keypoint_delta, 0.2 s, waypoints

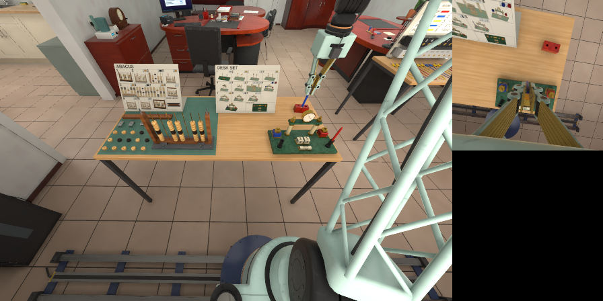R 432 414 725, 1 100 2, 100 -1 1, 9. Base. Camera 1447, 0 79 62, 100 0 0

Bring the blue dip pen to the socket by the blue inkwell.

R468486458507500494489500494 B500500500
